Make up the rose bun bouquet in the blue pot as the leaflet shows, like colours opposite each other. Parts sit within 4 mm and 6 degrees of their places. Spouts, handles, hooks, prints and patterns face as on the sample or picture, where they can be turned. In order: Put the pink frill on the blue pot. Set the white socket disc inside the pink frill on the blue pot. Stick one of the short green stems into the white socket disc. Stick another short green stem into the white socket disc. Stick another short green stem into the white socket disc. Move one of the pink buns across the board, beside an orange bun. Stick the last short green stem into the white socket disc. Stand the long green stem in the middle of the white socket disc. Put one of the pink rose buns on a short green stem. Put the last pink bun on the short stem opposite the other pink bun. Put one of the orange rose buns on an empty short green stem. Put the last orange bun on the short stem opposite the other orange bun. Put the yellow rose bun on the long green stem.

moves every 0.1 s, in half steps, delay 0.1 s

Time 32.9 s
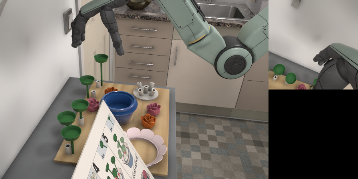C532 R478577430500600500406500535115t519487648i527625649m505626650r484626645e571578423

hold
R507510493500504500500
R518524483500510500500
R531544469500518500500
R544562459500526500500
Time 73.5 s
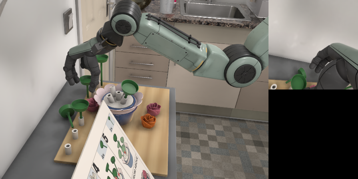C532 R465611431495600499417496556055t519519649i531593650m508593650r487548579e577583421

R493546495504504497500t500490500i500509500m500509500
R498522498i500506500m500506500
R500506500500500500500
hold
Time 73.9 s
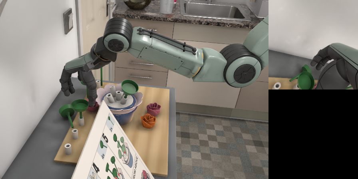C532 R464619430498600502418497558076t519509649i531604650m508604650r487548579e576582419

hold
R500514500t500503500i500499500m500498500
R498528500t500506500i500495500m500495500
R498532500t500509500i500492500m500491500
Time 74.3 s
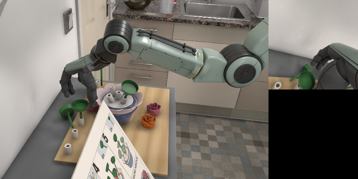C532 R464622430498600501418497558075t519509649i531604650m508603650r487548579e576582419

R500528500t500511500i500489500m500489500
R500516500498500500500t500511500i500489500m500489500
R500506500t500501500i500499500m500499500
Rt500504499i500498499m500498499r500500498
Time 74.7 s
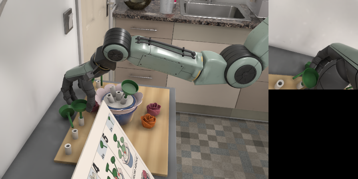C532 R463626430498600501418498558053t519520649i531593650m508592650r487548579e577583419

Rt501508499i499497500m500497499r500500496
Rt501511498i499493499m500493498
Rt501510499r500500496
Rt500510499i500493499m500494499r500500497
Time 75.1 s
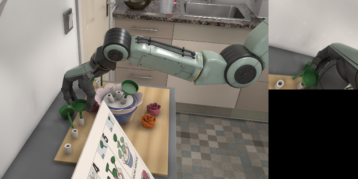C532 R463626430498600501418498558049t520522648i530591650m508590649r487548576e577583420

Rr500500497
Rr500501497
Rr500501497
R500494500
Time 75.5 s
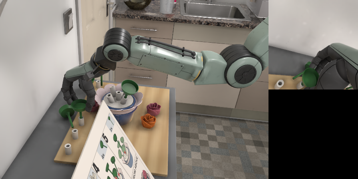C532 R463626430498600501418498558049t519522649i531590650m508590649r487549572e577583420

R502488500t501511498r500501497
R502484500
R500484500
Rr500502499
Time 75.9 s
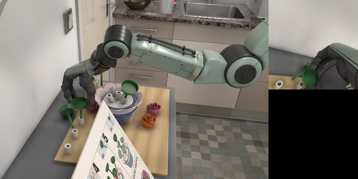C532 R463624430498600501418498558048t519522648i531590650m508590649r487550569e577583420

R500496500
hold
hold
R500480500
R500456502
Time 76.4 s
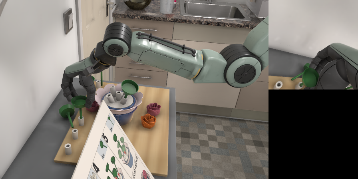C532 R463623430498600501418498558048t519522648i531590650m508590649r487552568e576583419

R505430503498498502500
R511412506497496507500
R529410516493492509500
R546416525492490511500
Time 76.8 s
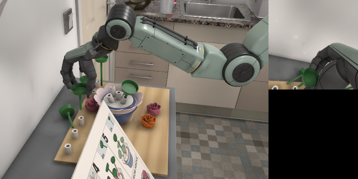C532 R464609431495600500417496556048t519522648i531590650m508590649r487552568e576582420

R564434534492490513500
R580454544490488516500
R589474549490488516500
R593488550492488513500
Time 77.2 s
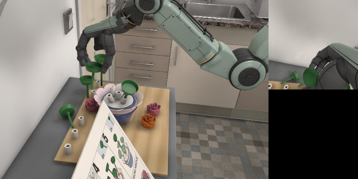C532 R477593438484598492414490550048t519522648i531590650m508590649r487552568e586589426

R593500550492488513500
R593508548490490514500
R588518547490490514500
R580528542490488514500
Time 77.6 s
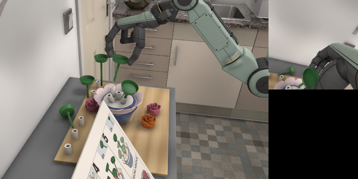C532 R497592448473595484412482543048t519522648i531590650m508590649r487552568e606597430

R551534526492490511500
R522534509495494507500
R504524501
R500510500
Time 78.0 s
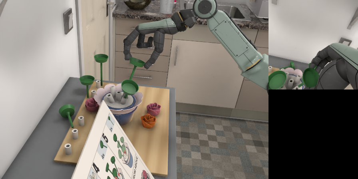C532 R509598454466591477411476538048t519522648i531590650m508590649r487552568e622601429

hold
hold
R498502500
R496508499500500498500
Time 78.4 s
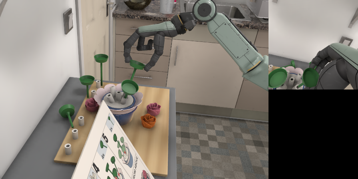C532 R509600454466591477410477538048t519522648i531590650m508590649r487552568e623601429

R495512497
R495514495
R495516495
R495516497
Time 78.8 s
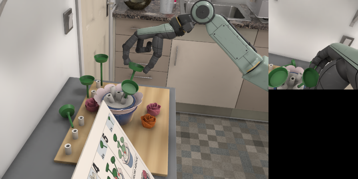C532 R508602453467592477410478538048t519522648i531590650m508590649r487552568e623601429

R493522495
R491530493
R491526493
R493518495
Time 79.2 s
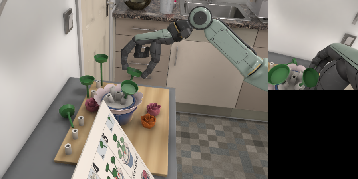C532 R506607452467592477410478538048t520522648i531590650m508590649r487552568e624602428

R497512496
R500506498
hold
R498504500
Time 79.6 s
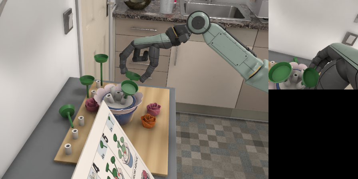C532 R506609451467592477410477538048t520523648i531590650m508590649r487552568e625602427

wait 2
R500500500
R500498502
R500498502
hold
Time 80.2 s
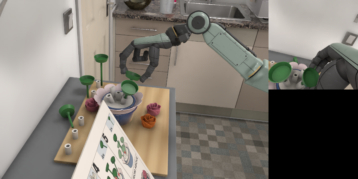C532 R506609452467592477410478538048t520523648i531590650m508590649r487552568e624602427

R500498500
hold
hold
R500498500502498502500t500508499i499496499m500496499
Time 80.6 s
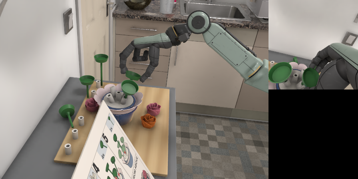C532 R506609452467592477410478538048t520523648i531590650m508590649r487552568e624602427

R500498500502494502500t500503500i500499500m500499500
Rt500499500i500501500m500501500
hold
Rt500499500i500501500m500501500
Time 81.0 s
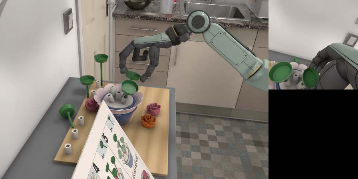C532 R506609452467592477409477535051t519521648i531592650m508591650r487552568e624602428

Ri500501500m500501500
Rt500497500i500503500m500503500
R502496500t500493500i500506500m500507500r500499503
R507480505t500491500i500508500m500508500r500499506
R514460510t500494500r500499506
R518440511504498499500m500503500r500499506
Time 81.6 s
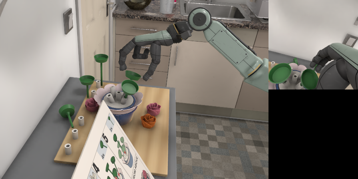C532 R507606452467592477409476535066t519513648i531599650m508598650r487551572e624602428

R520432509508494501500r500498505
R508450499510492500500m500501500r500498505
R493476481512490500500
R473498458512490500500
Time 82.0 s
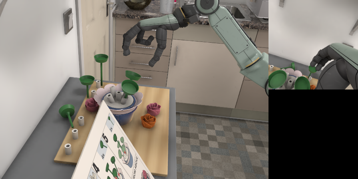C532 R509594453467593481408474530069t519512648i531600650m508600650r487549578e620601430

R458510442510492500500
R461510447508494501500
R472504462506496501500
R485502482502498502500
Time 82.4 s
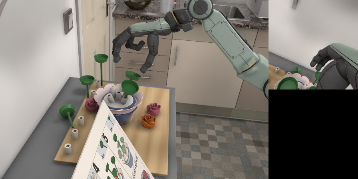C532 R502595442468594487407472522070t519512648i531600650m508601650r487549579e617600428

hold
hold
R481500493504496497500t500503500i500498500m500498500
R455504485509490493500t500506500i500494500m500495500
